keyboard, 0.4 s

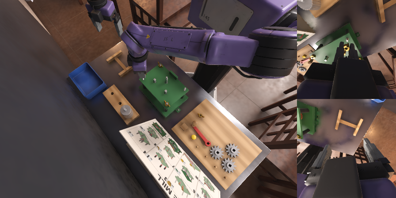R -201 471 503, 0 100 0, -94 0 34, 94. L -63 553 330, -1 100 0, 0 0 100, 17. Base. Camera 736, -6 93 35, 100 6 0

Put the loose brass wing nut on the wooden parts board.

L> d66 r9 s44 e3 x16
